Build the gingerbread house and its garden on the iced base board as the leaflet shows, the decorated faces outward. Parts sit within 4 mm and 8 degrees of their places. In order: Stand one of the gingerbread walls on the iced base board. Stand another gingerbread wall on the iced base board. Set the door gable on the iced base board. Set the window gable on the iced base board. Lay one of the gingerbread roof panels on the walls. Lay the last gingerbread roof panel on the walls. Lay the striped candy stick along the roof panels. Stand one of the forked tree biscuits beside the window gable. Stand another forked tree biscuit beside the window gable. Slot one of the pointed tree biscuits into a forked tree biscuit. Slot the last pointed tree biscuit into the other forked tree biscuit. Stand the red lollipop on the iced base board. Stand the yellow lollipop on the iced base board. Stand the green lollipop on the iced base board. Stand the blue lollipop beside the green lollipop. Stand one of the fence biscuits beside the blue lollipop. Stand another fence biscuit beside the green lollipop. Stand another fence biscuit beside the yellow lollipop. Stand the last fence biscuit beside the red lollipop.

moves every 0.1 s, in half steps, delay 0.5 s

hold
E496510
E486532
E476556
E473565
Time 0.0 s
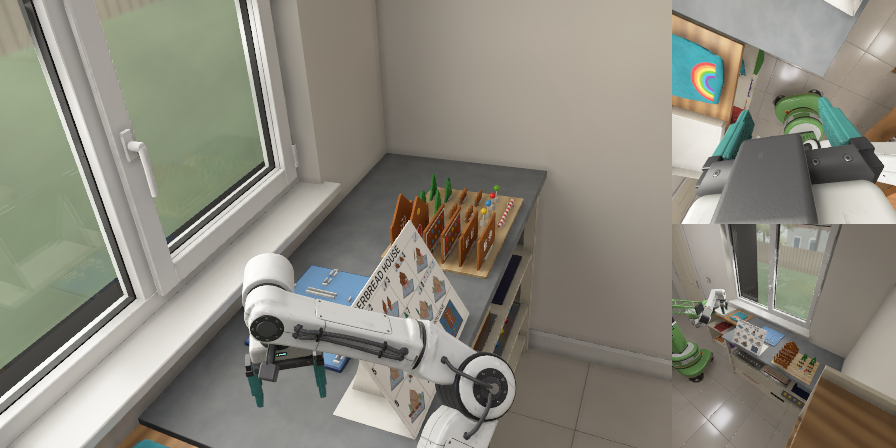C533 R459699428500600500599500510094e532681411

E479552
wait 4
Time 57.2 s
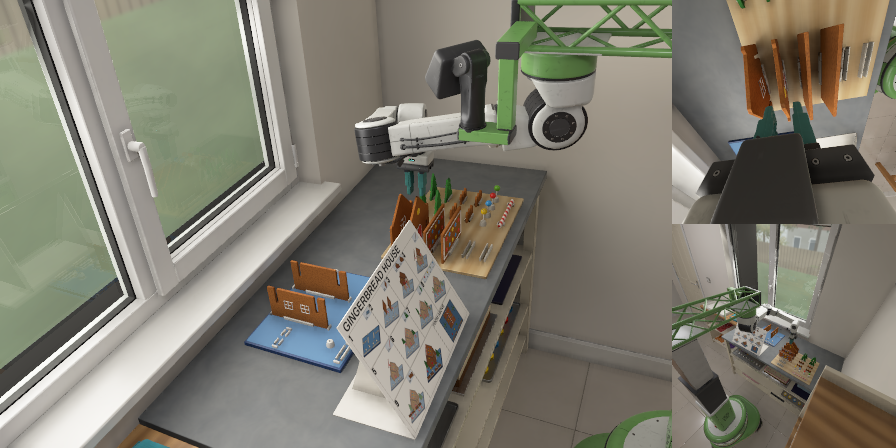C533 R534724639500600500589500454026e507646564

R495500491 B500496500
B500497500
hold
R500498500
hold
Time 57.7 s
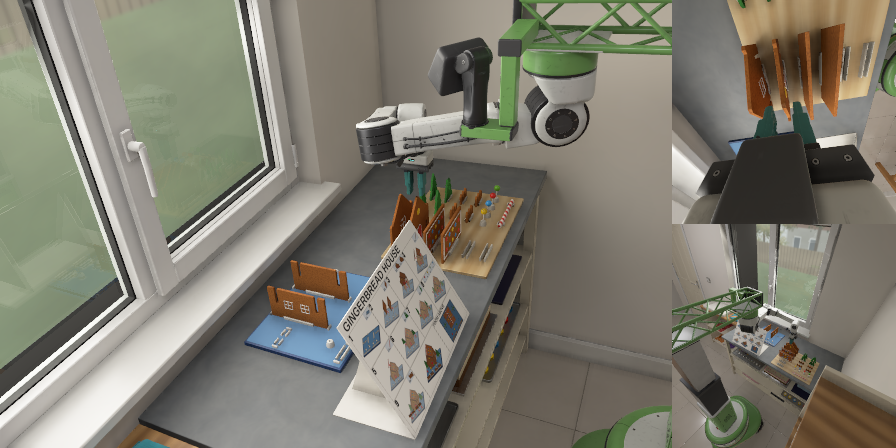C533 R534724639500600500589500455026e509646563

hold
hold
R502522501
R505542504
R503546504
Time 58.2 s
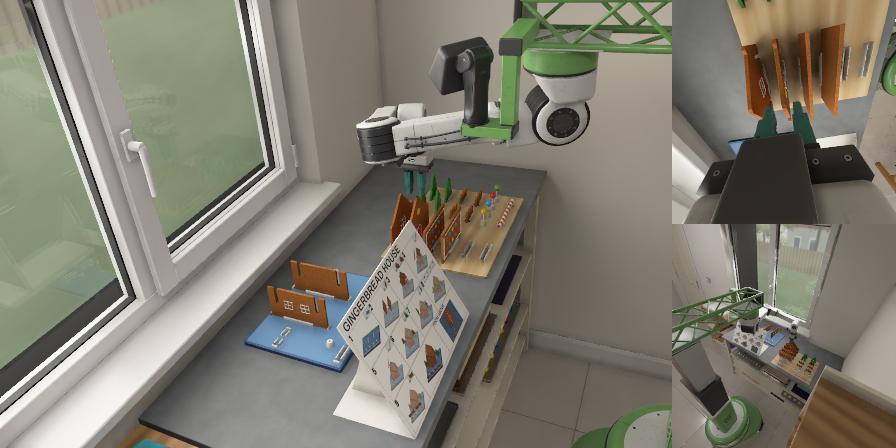C533 R534724640500600500589500455026e509646564

R502534501
R501518498
hold
R500500500
R500500500502500501474
hold
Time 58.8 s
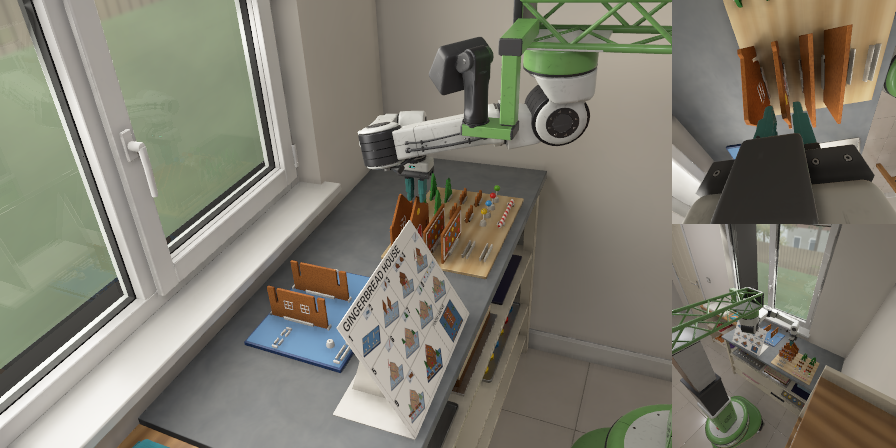C533 R534731640500600500589500455026e510651565

R500498500500500500500
hold
hold
hold
hold
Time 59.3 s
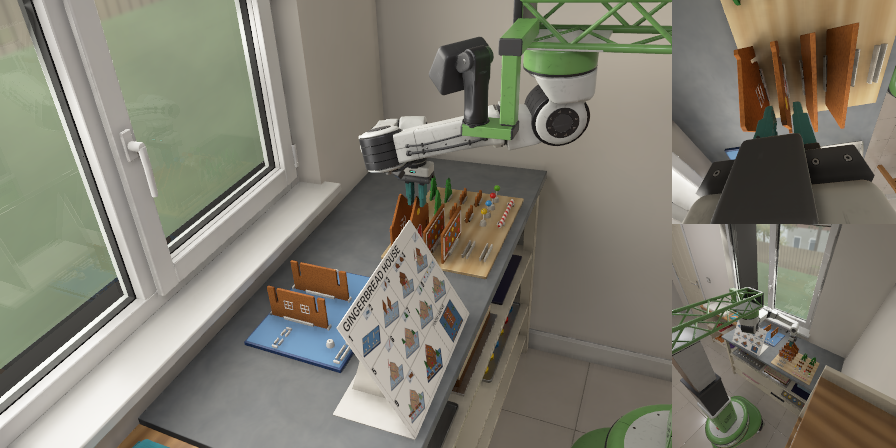C533 R534734640500600500589500455026e510652564

hold
hold
hold
hold
Re503520493
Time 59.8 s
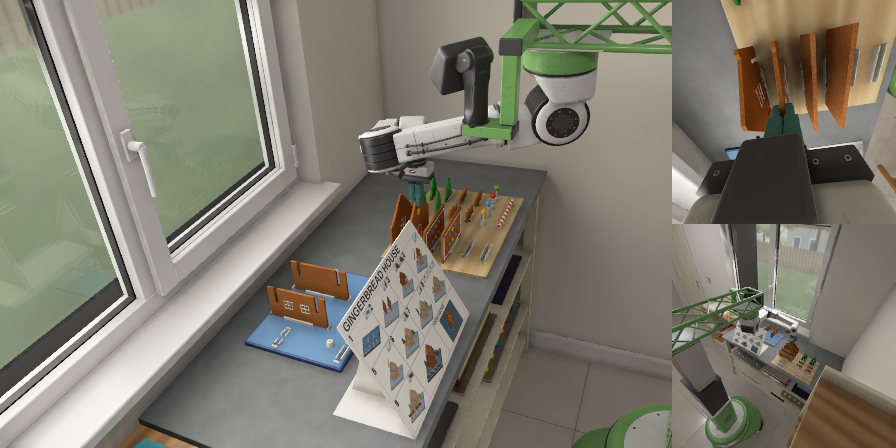C533 R534733640500600500589500455006e510652564

Re506536487
R501496498e506534487
R502480501e502512492
R498458499e496488494
R492432489e489462486
R483412481
R472406467
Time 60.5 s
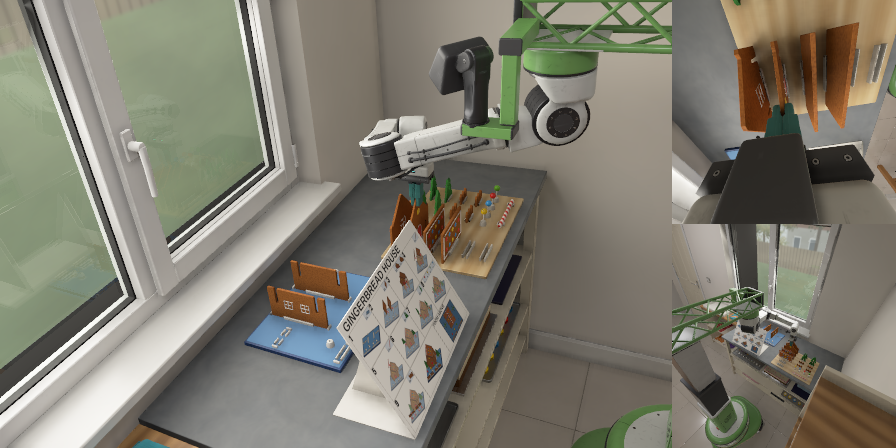C533 R534733640500600500589500455004e511656563

R460412454
R452422444e493452437
R447428439e496452429
R442438432e501462423
R437450428e507472417
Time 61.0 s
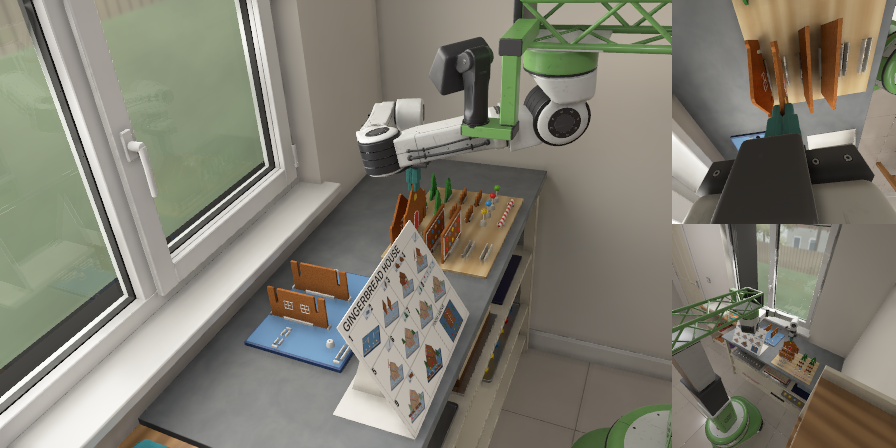C533 R532717637500600500589500455004e509651559

R432468423
R430484420e517522424
R428496419e521542424
R428498419e523540433
R429498417e524518436
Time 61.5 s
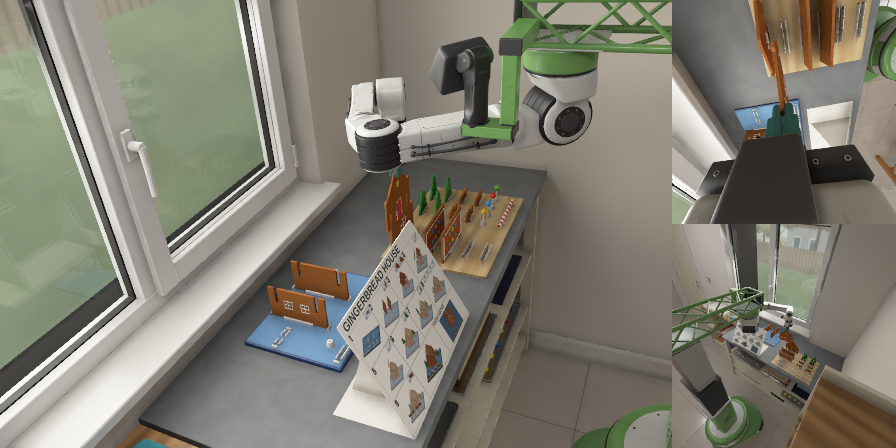C533 R516697619500600500589500454004e508638537

R429500417e523506442
R428500419
R428500419
R429500417
R429500417
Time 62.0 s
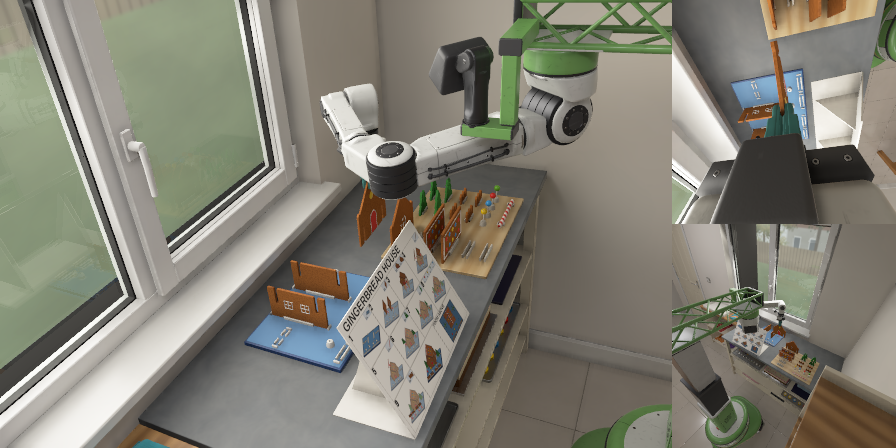C533 R498695600500600500589500454004e512644520

R434506424
R443518435
R458536453
R475550473
R490548489
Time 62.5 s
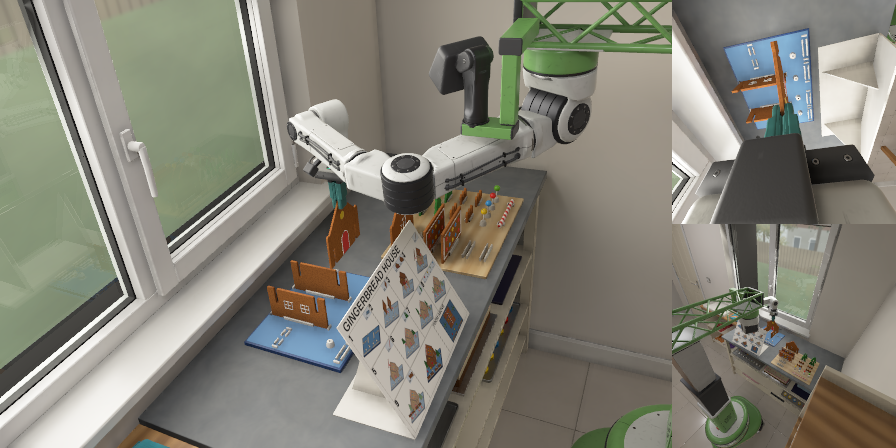C533 R479695578500600500589500454004e518645507

R497534496
R500514500
R502504501
hold
hold
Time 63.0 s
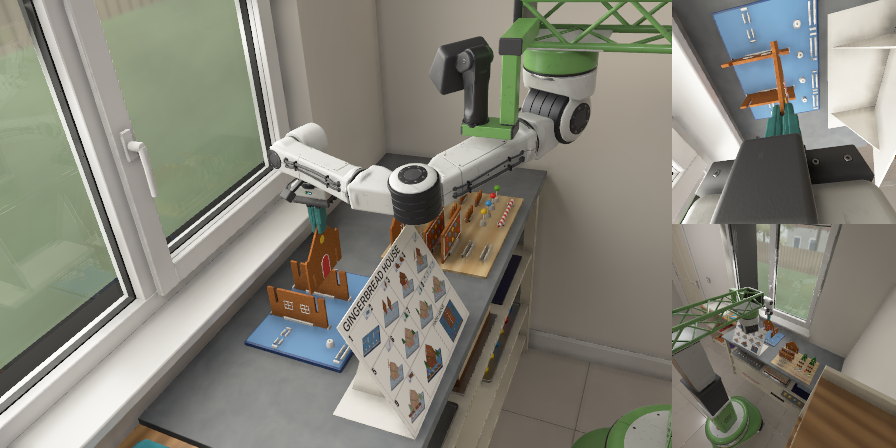C533 R467704565500600500589500454004e521649502

R500500500
R500504500
R502512501
R502522501
R500536500e501512503
R500550500
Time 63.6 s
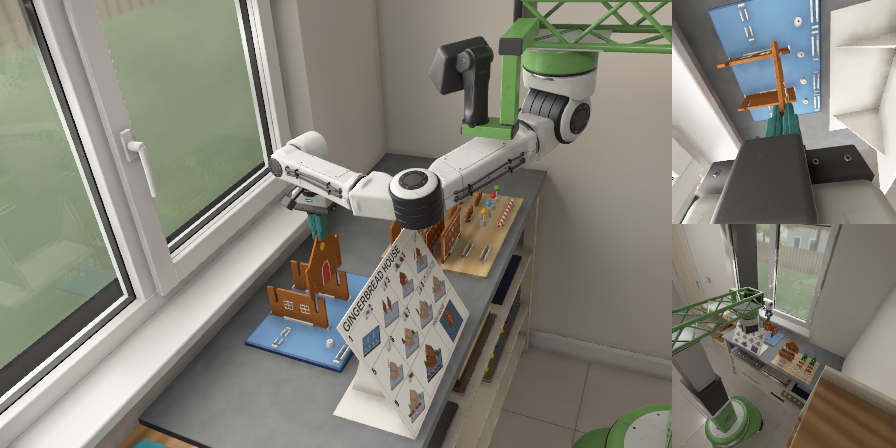C533 R467707564500600500589500455004e522651502

R500558500
R500562500
R500560500
R502558501
R503542499
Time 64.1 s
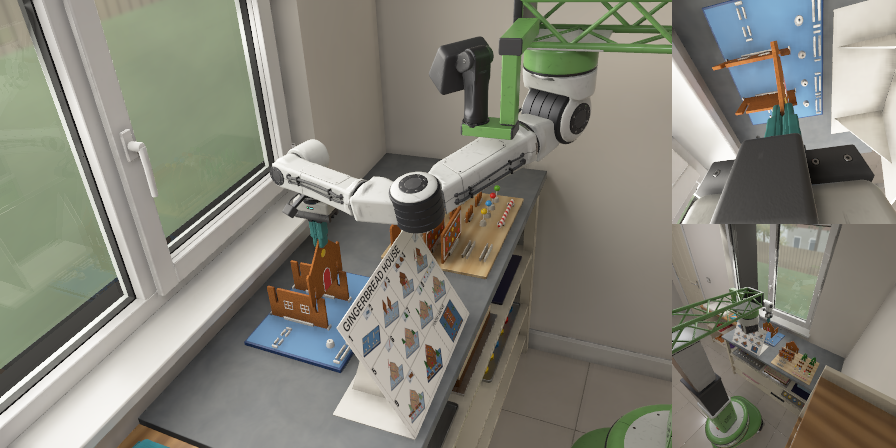C533 R467714565500600500589500455004e522654503

R500524500
R500510500
R500504500
hold
hold
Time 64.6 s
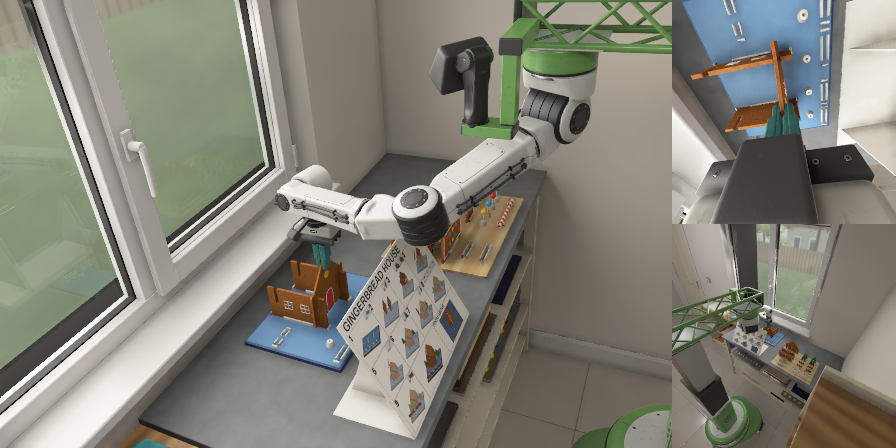C533 R467731565500600500589500455004e524663505

R500500500500500500513
hold
hold
hold
hold
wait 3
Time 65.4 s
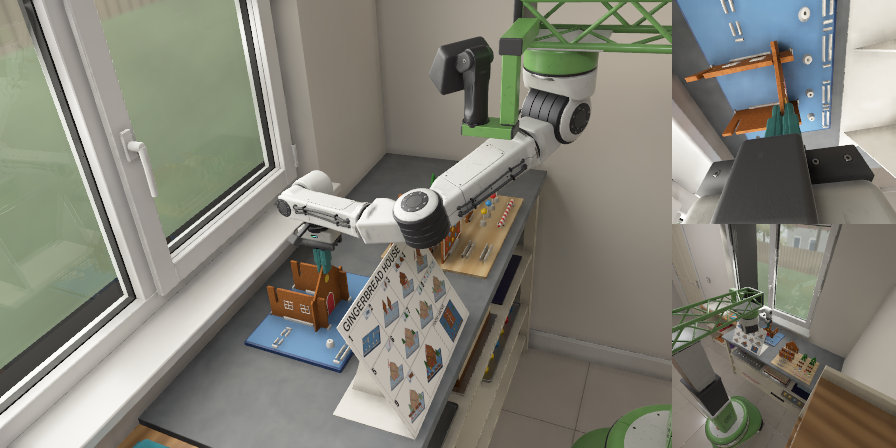C533 R467732564500600500589500455006e524664505

R502470501e494478495
R502444501498500499509
R505436507
R513444519
R528464542
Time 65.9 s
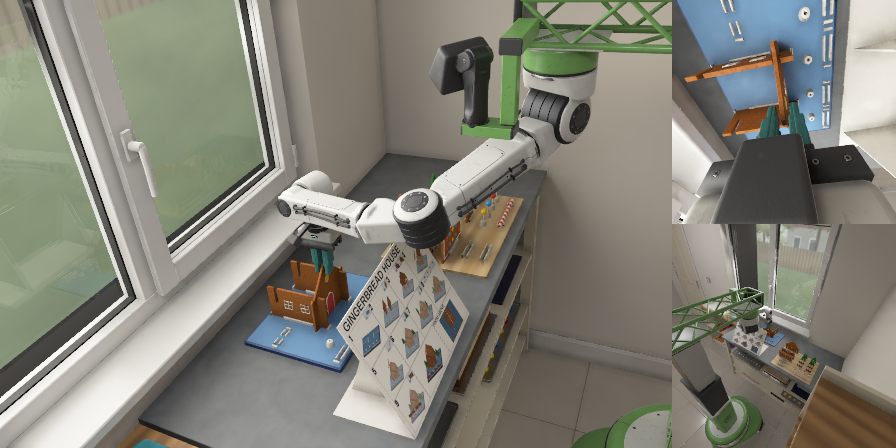C533 R467733564500600500589500455017e524664505

R544484565
R556496582e485504531
R560498588e482504538
R562500589e481508544
R562502592e480510550
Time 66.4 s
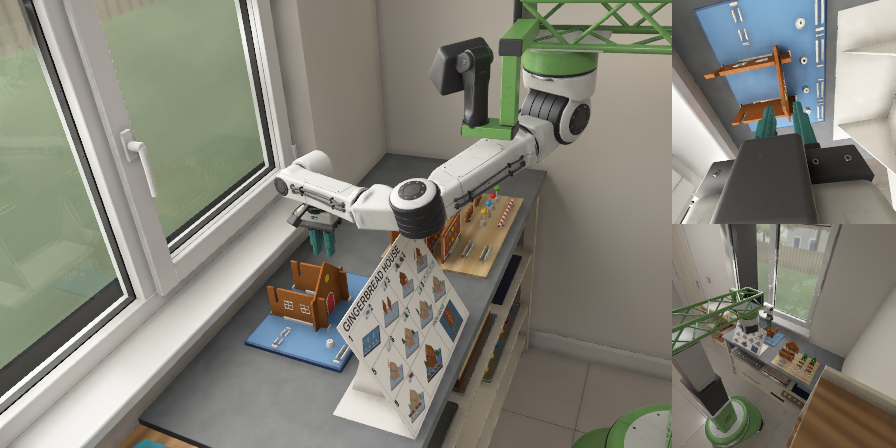C533 R470719569500600499589500455026e522657505

R562500592e480508555
R562500592
R561498589
R561498589
R562500592e486506575
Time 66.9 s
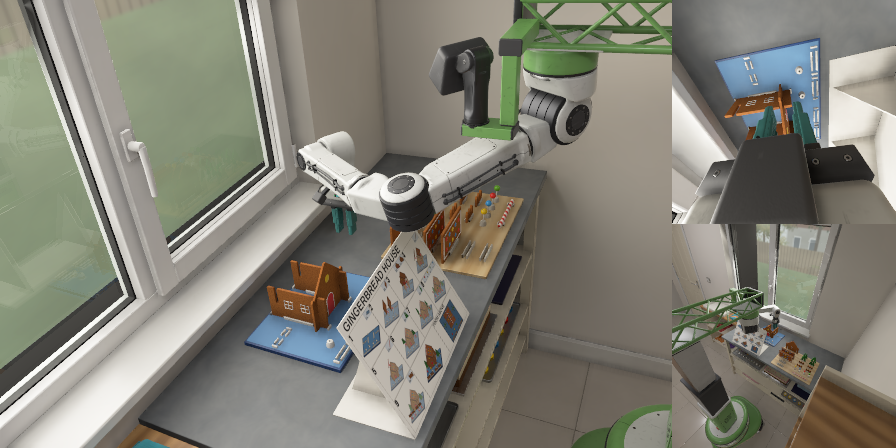C533 R486719592500600499589500455026e517659516

R562500592e488502581
R561500591e492504582
R562498589e497506585
R562498589e501504587
R557500585502500501500e505502582
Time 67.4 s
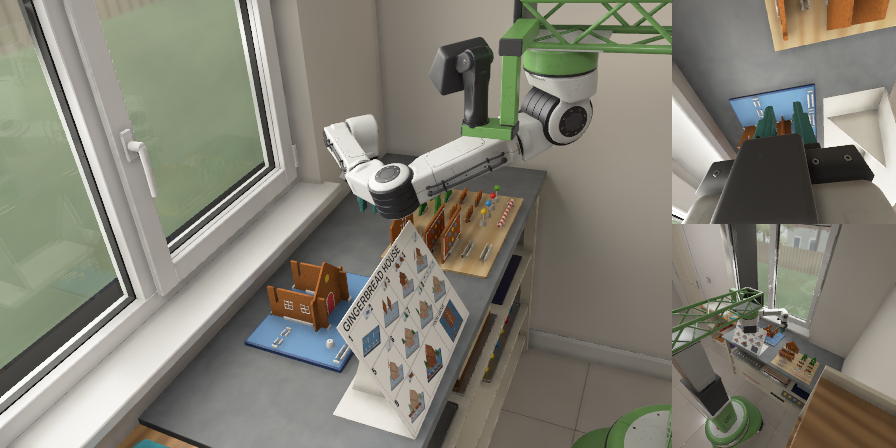C533 R503719616500600499589499455026e512662535

R544510565
R530518543
R515524520
R504524506
R500516500
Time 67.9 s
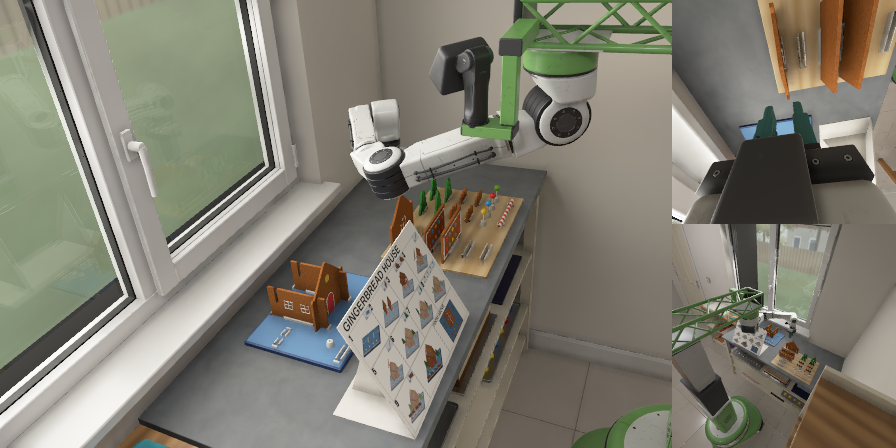C533 R517719638500600499589499455026e511662554

hold
hold
hold
R501522498
R501542498
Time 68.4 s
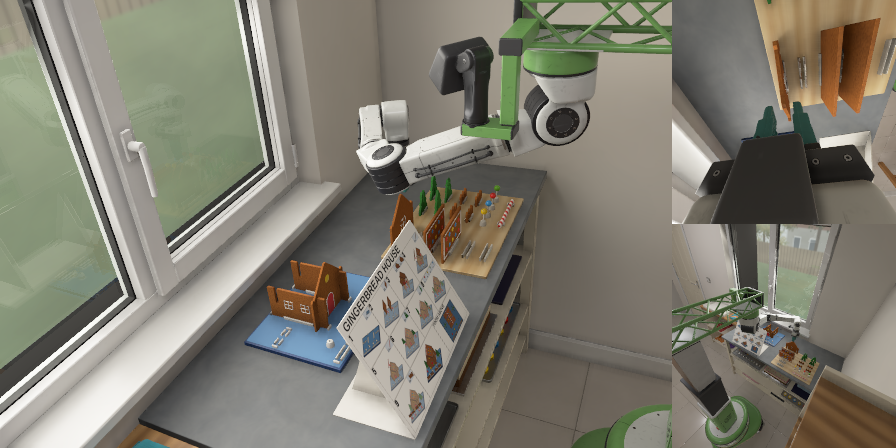C533 R523724646500600500589500455026e514665564

R500546500
R500534500
R500518500
R500504500
hold
R501500498500500500474
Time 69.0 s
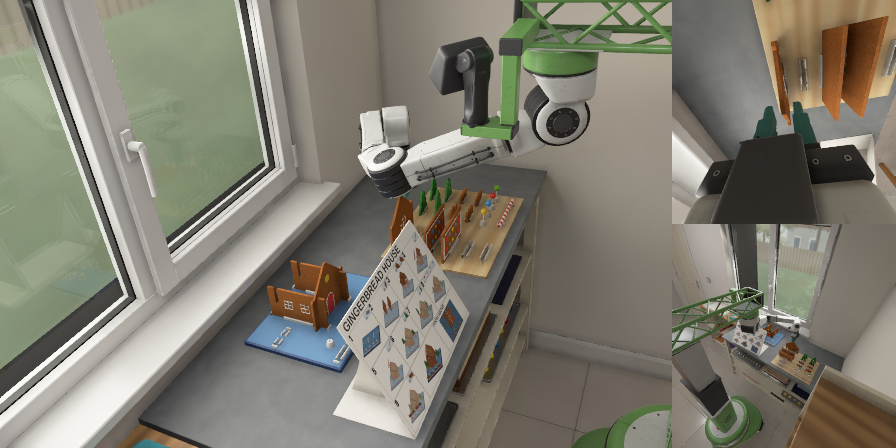C533 R523730646500600500589500455026e515669564

hold
hold
R502498501
hold
hold
hold
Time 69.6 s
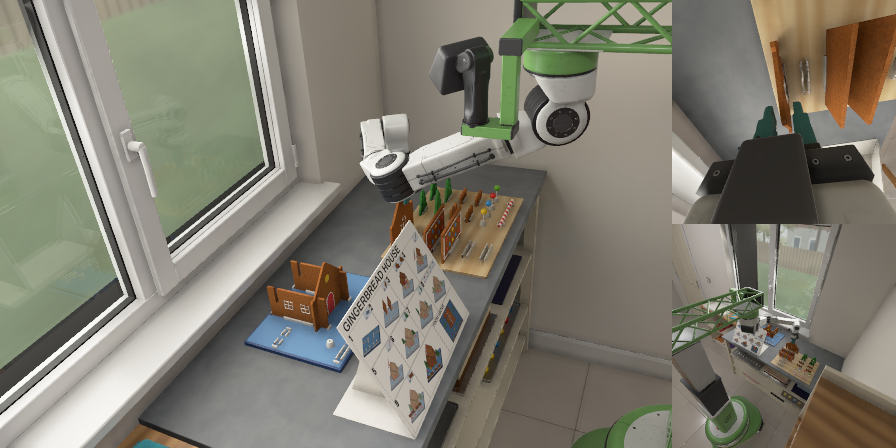C533 R523734646500600500589500455026e516670564

hold
hold
hold
R500478500e493484501
R498454499500498500500e489472499
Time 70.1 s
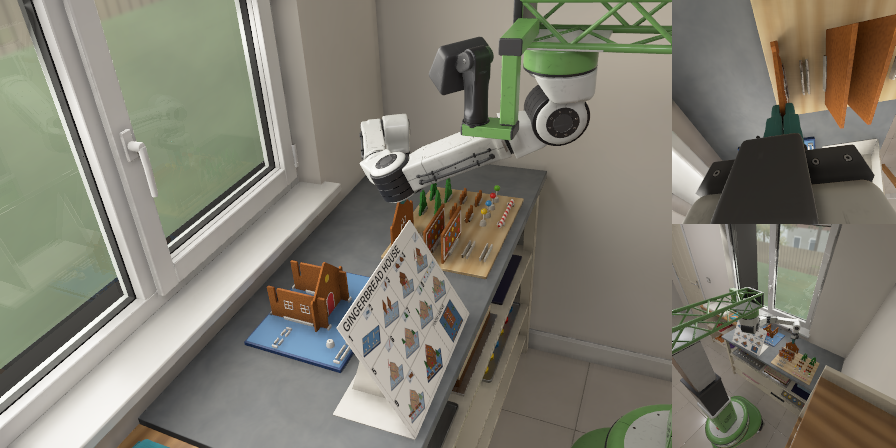C533 R523734646500600500589500455006e516670564

R494424495500492500500e485462495
R487406489500486500500e483456490
R477398483500478500500e483454485
R471406477500468500500e485458480
R466426473500464500500e488466474
R465448470500462500500
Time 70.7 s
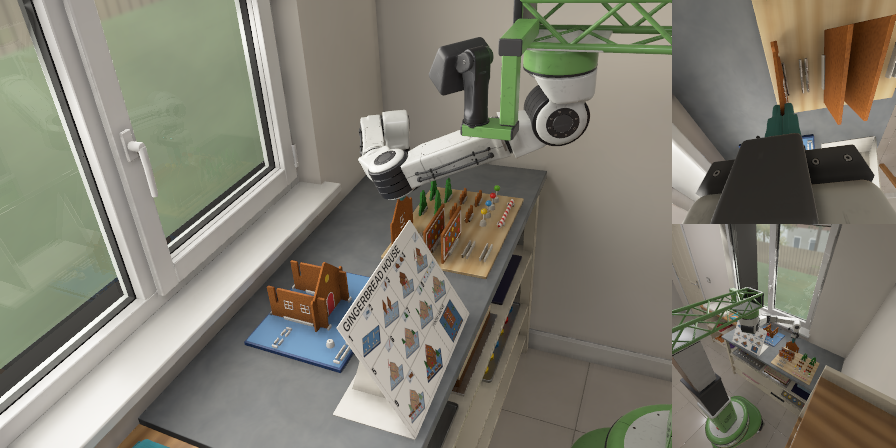C533 R523729646500600500589500455004e514667564

R465472470498462499500
R466490473498462499500
R465498470500462500500
R465498470500462500500
R465498470500462500500
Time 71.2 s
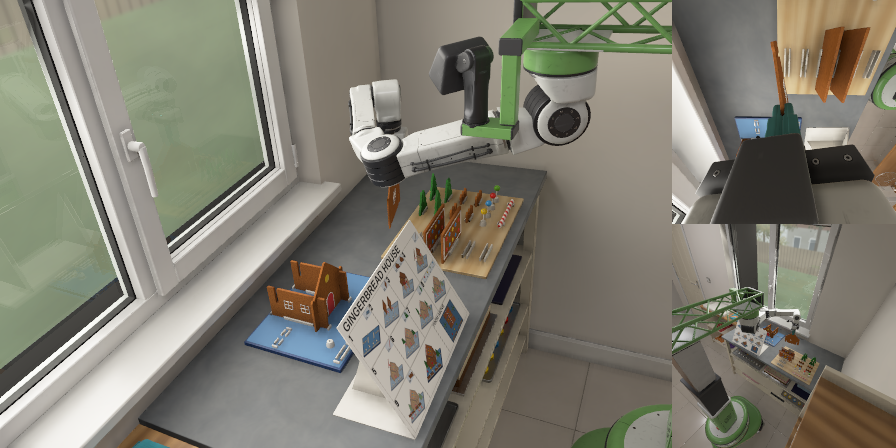C533 R517705641500600500597500477003e510657559

R465500472500462500500e500498473
R465500470500462500500
R465498470500462500500
R465498470500462500500
R465498470499462502500e499488475
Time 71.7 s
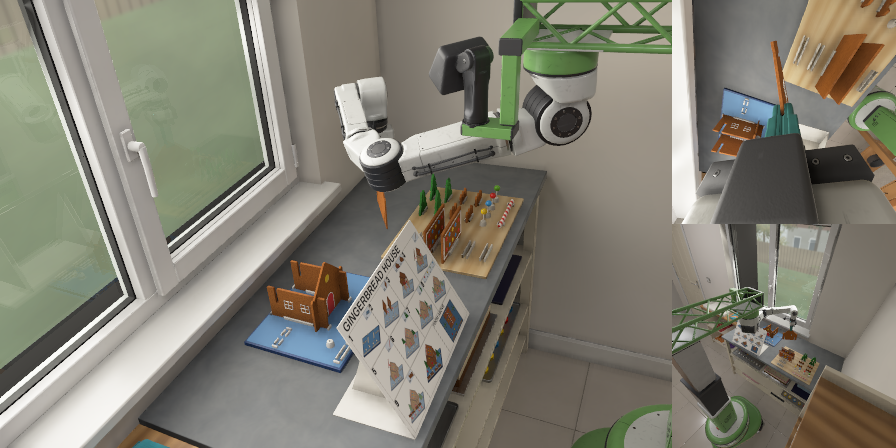C533 R506702632500600500599500516003e510657550

R465498470499462502500e495472473
R465498472500462500500e497480479
R465500472500460500500e501496479
R466500473500462500500
R465498470500462500500
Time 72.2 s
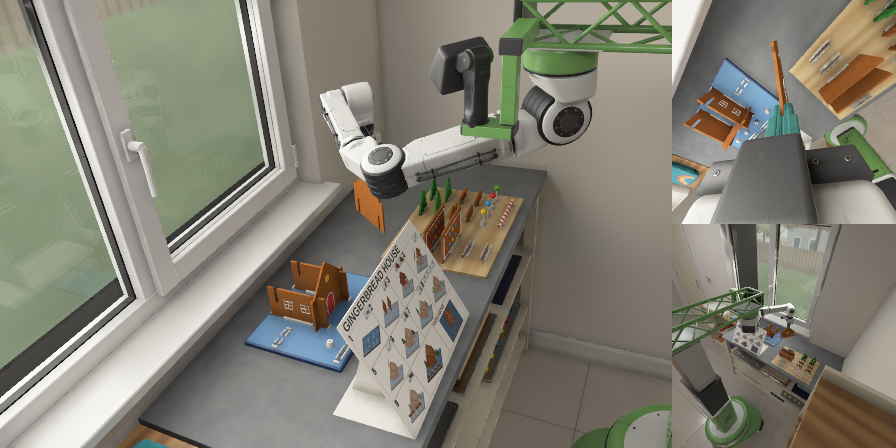C533 R498702625501600500589499546003e510657545

R465498470500462500500
R465498470500462500500
R467498471500462500500
R465498470499462502500
R467500471499462502500e501494485
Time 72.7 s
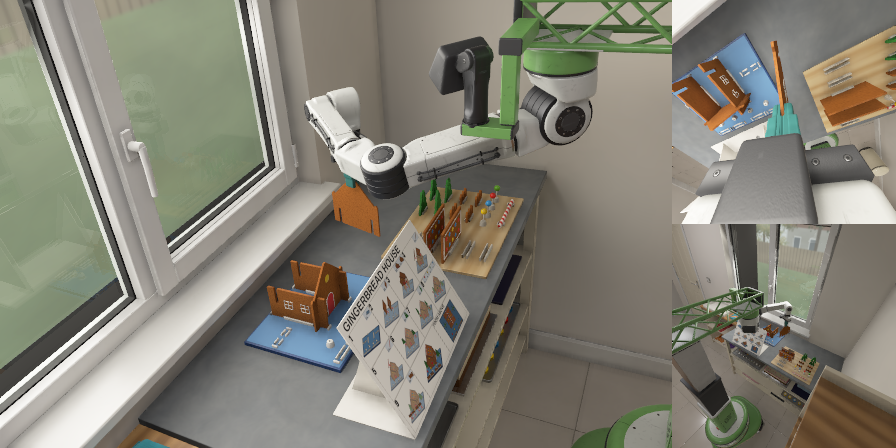C533 R488702618500600500566500575003e510654539

R465500470500462500500
R465498470500462500500
R465498472500462500500
R466498473500462500500
R467498471500462500500
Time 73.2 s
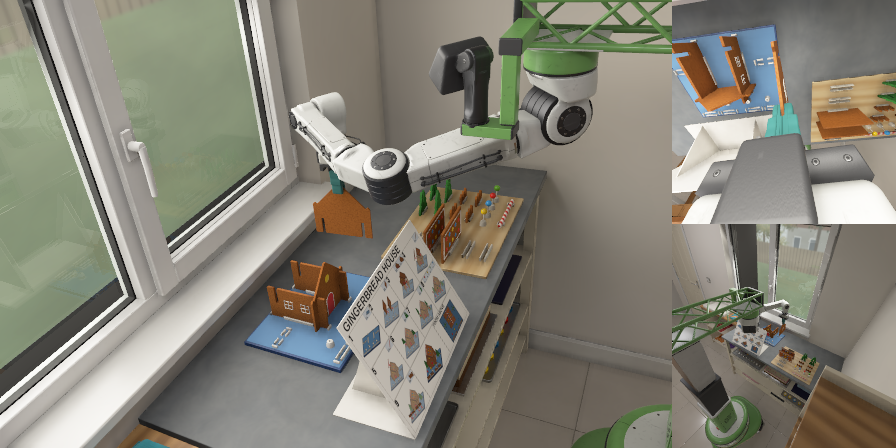C533 R478702609500600500533500595003e511654534

R465498470499462502500
R465500470499462502500
R465500470500462500500
R465498470500462500500e500492496
R465498472500462500500e499488497
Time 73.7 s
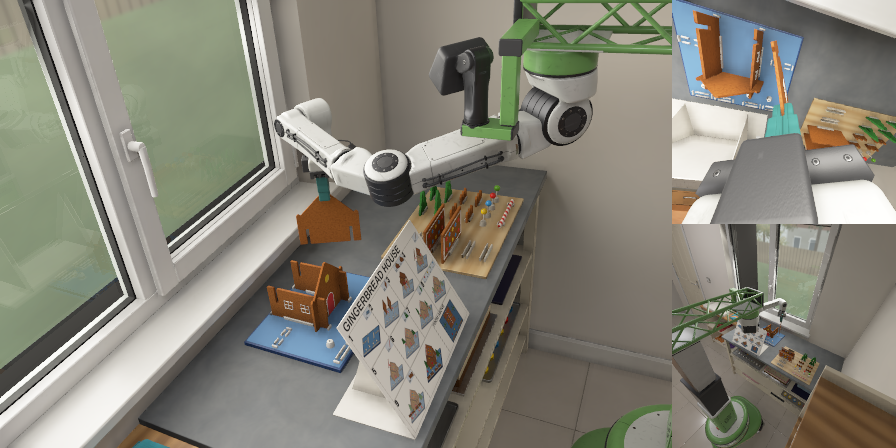C533 R468702601501600500497500600003e511654531

R465498472500462500500
R465498472499462502500
R465498470499462502500
R467498471502462501500
R467498471502460501500
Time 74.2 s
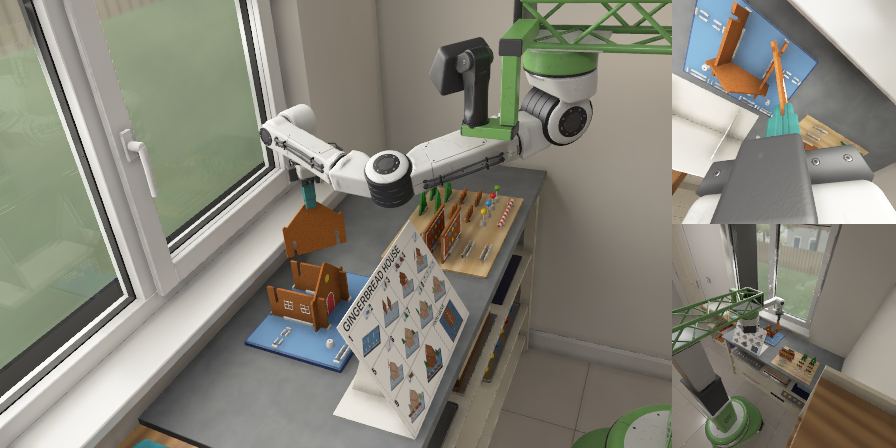C533 R460702594501600500466500594003e511654531

R465500470499462502500
R465498472499462502500
R468500474500464500500
R475508477500470500500
R481516484500478500500
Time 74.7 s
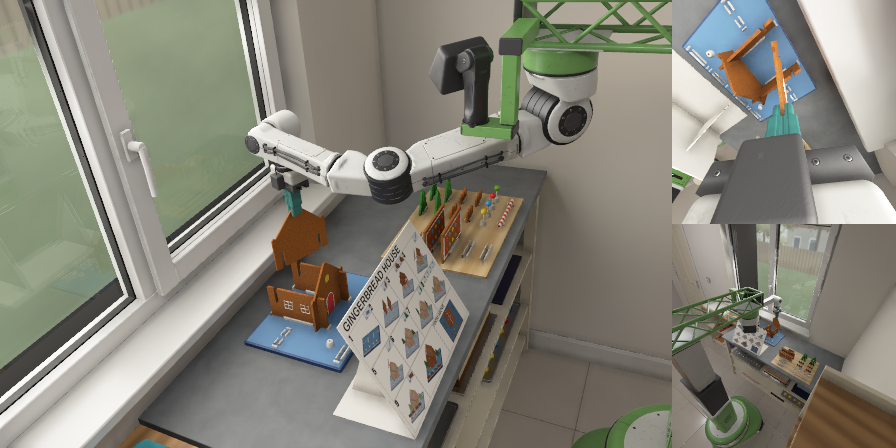C533 R450702587501600500435500576003e511652531

R488522492
R497524496500496500500
R501516498
hold
R500500500
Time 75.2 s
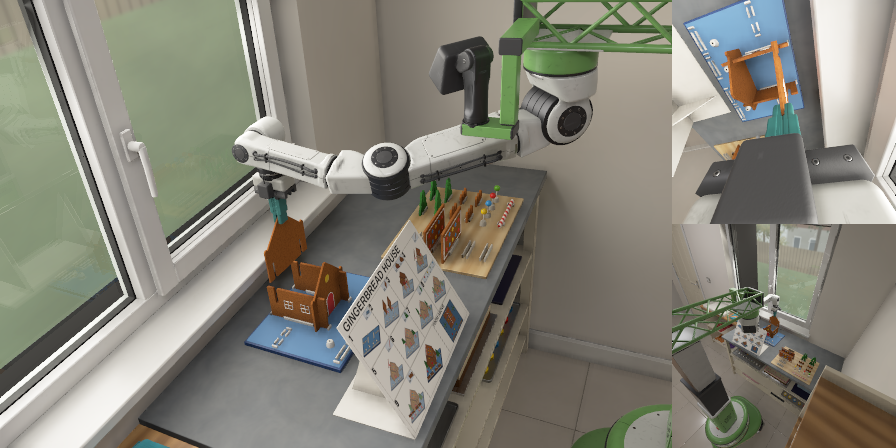C533 R442703579500600500413500550003e510651533

hold
hold
hold
R500500500
R500504500
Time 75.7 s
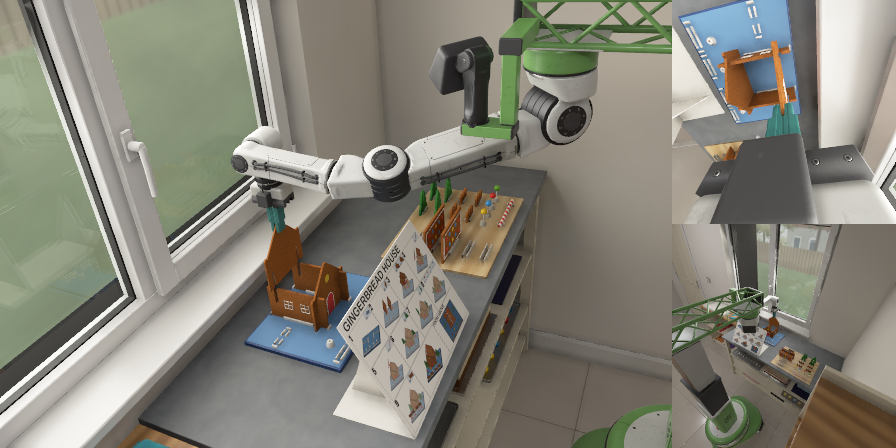C533 R440707578500600500411500545003e510653534

R500512500e500500500
R502522501e500504500
R502536501
R500550500
R500558500
R500562500
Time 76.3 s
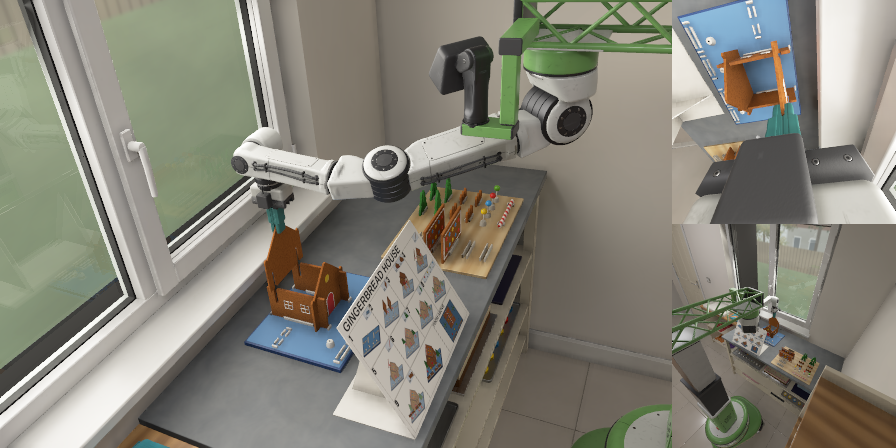C533 R440709578500600500411500545003e510653534

R502562501
R502558501
R501542498
R501524498
R500510500
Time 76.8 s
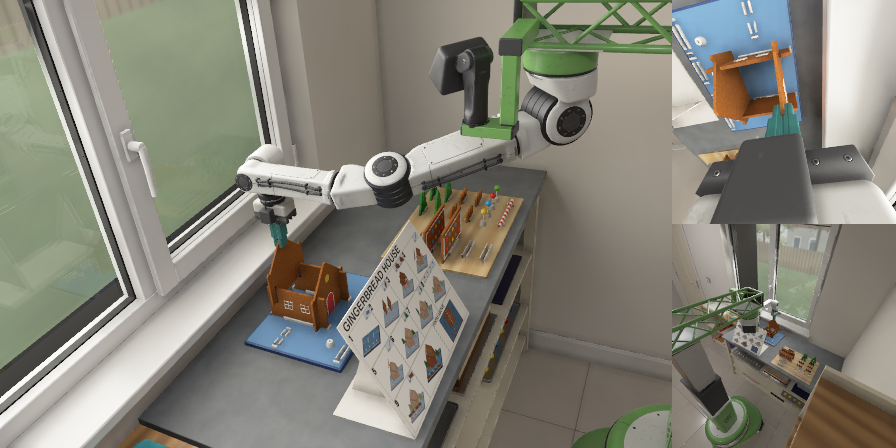C533 R440721578501600500411500545003e511657536

hold
hold
hold
R502498501500500500514
hold
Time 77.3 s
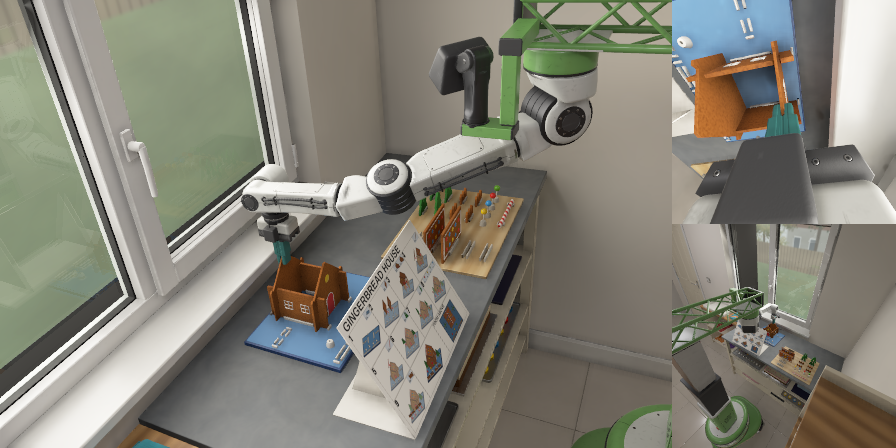C533 R440732578500600500411500545003e512663539

hold
hold
R500500500
hold
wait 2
R500472500
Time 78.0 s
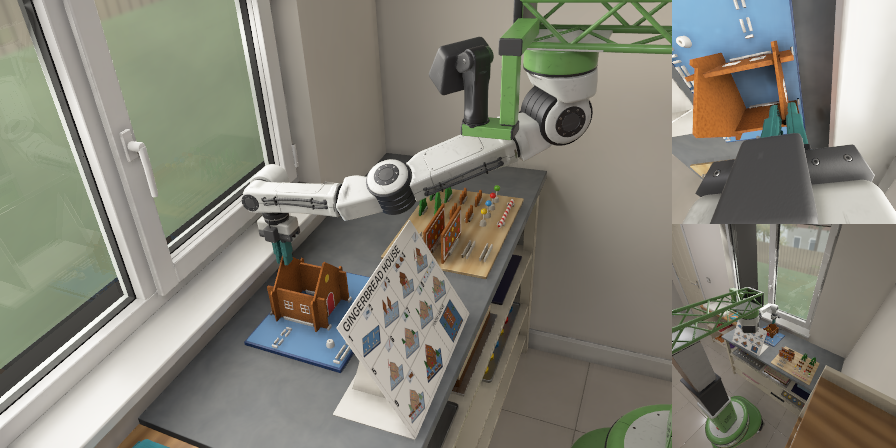C533 R440732578500600500411500545017e512663539

R502450501500502500500
R508454502500508500500
R519474507500514500509e500490476
R532488511500524500500e506502469
R543496516500534500500
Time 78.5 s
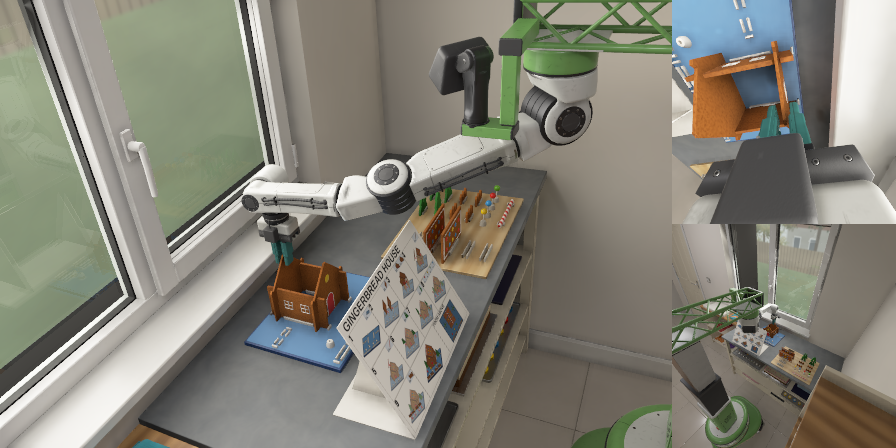C533 R440733578500600500411500545017e512663539

R549500519500538500500
R549498519500538500500
R550500520501538498500
R550502520499538497500
R549500519498538499500
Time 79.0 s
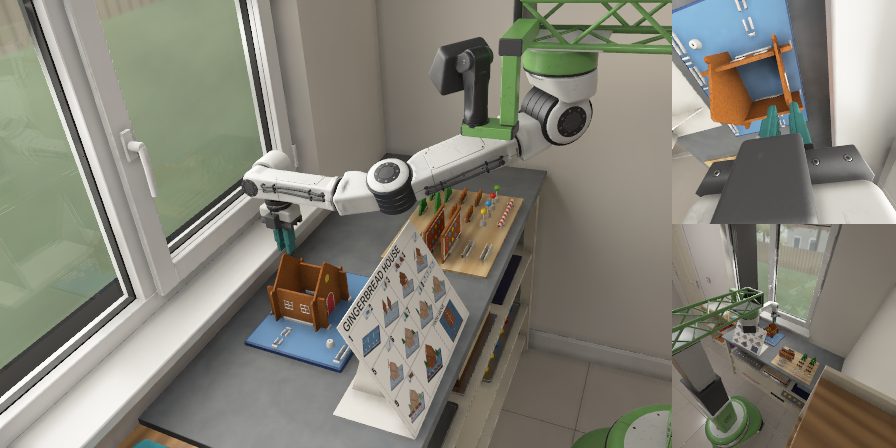C533 R444724580500600500416500555022e512661533

R549498519500538500500e507504481
R550498520501540498500e506502483
R549498519501540498500e506504487
R549500519500538500500e505504489
R550500520500538500500
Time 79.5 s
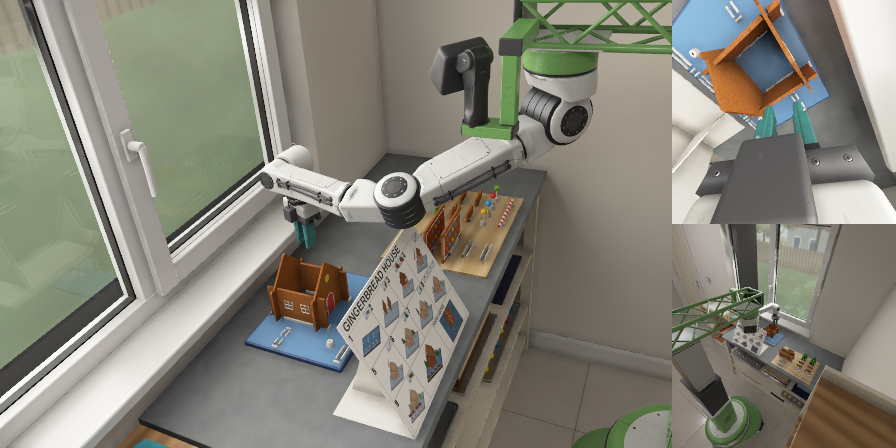C533 R459724585500600500444500583026e516666525

R550500520501538498500
R549500519501538498500
R549500519500538500500
R550498520500538500500
R550498520498538499500
